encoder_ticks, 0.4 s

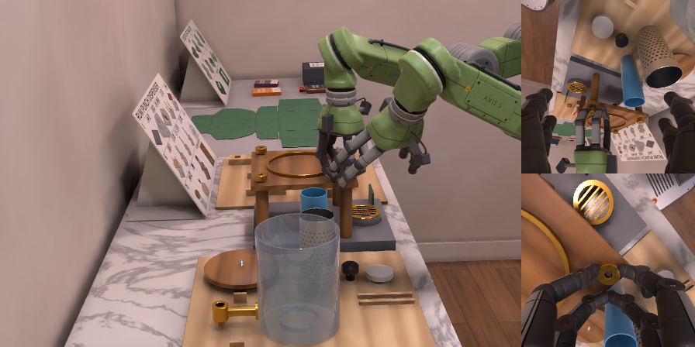R joints -32 47 22 40 55 -141 -59, 583 120 172, 0 0 -100, -83 55 0, 18, tips 19 -16 145, 18 18 145, -18 4 145, -18 -5 145. L joints 29 -20 97 43 93 -143 -103, 512 273 242, 33 -47 -82, 82 57 0, 126, tips 18 74 146, 18 -74 147, -18 -74 147, -18 74 146. Torso joints 810. Base. Camera 483 1518 697, 18 -92 -35, -98 -17 -4
1681,2586,2298,2505,2671,445,1373,18,19,-16,145,18,18,145,-18,4,145,-18,-5,145,2379,1816,3147,2535,3109,427,881,126,18,74,146,18,-74,147,-18,-74,147,-18,74,146,810,0,0,2048

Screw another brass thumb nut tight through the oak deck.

1679,2596,2290,2499,2665,452,1372,19,19,-17,145,18,20,146,-18,5,145,-18,-6,145,2379,1818,3145,2533,3109,427,881,126,18,73,147,18,-74,147,-18,-74,147,-18,74,146,810,0,0,2048
